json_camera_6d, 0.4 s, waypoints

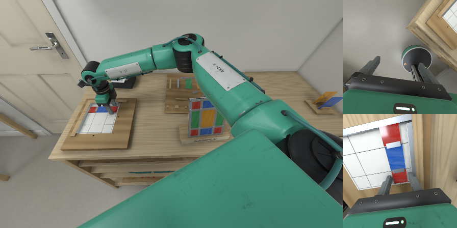R -304 -31 676, -1 62 79, -2 -79 62, 48. L -508 147 232, 0 62 79, 88 -37 29, 110. Base. Head -28 52. Camera 548, 0 -62 -79
{"right": {"position": [-0.304, -0.031, 0.676], "rotation": [-1.000, 0.013, -0.022, -0.024, -0.786, 0.617], "gripper": 0.048}, "left": {"position": [-0.508, 0.147, 0.232], "rotation": [-0.470, -0.694, 0.545, 0.883, -0.369, 0.291], "gripper": 0.110}, "base": [0.000, 0.000, 0.000], "head": [-0.489, 0.904]}

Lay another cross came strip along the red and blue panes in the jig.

{"right": {"position": [-0.304, -0.035, 0.672], "rotation": [-1.000, 0.013, -0.022, -0.024, -0.786, 0.617], "gripper": 0.054}, "left": {"position": [-0.508, 0.147, 0.232], "rotation": [-0.470, -0.695, 0.545, 0.883, -0.369, 0.291], "gripper": 0.110}, "base": [0.000, 0.000, 0.000], "head": [-0.489, 0.904]}
